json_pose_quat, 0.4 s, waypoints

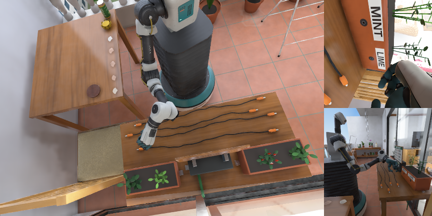R 497 -516 115, -30 -71 -64, 92 -39 0, 12, tips 17 28 106, 17 66 108, 6 43 74, -10 40 66, -21 39 60. Base. Camera 748 -345 1020, -36 1 -93, 46 87 -17
{"arm": {"position": [0.497, -0.516, 0.115], "rotation": [0.235, 0.755, 0.501, -0.352], "gripper": 0.012, "thumb": [0.017, 0.028, 0.106], "index": [0.017, 0.066, 0.108], "middle": [0.006, 0.043, 0.074], "ring": [-0.010, 0.040, 0.066], "little": [-0.021, 0.039, 0.060]}, "base": [0.000, 0.000, 0.000]}

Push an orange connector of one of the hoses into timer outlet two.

{"arm": {"position": [0.513, -0.559, 0.020], "rotation": [0.240, 0.748, 0.512, -0.348], "thumb": [0.017, 0.028, 0.107]}}
